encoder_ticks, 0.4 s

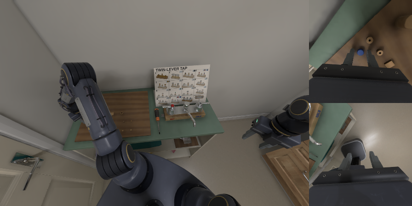R joints 20 0 22 109 -21 73 22, 358 -270 1131, 0 0 -100, -23 -97 0, 53. L joints 41 38 -48 90 33 45 -23, 188 644 886, 0 0 -100, 96 -27 0, 36. Torso joints 577. Base. Head 25 52. Camera 40 34 1584, 56 26 -78, 43 -90 0
2271,2053,2296,3283,1810,2878,2296,53,2519,2486,1504,3072,2425,2565,1781,36,577,0,0,2048,2336,2635

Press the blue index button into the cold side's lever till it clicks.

2271,2053,2296,3283,1810,2878,2297,53,2520,2487,1504,3070,2425,2567,1782,0,577,0,0,2048,2336,2635
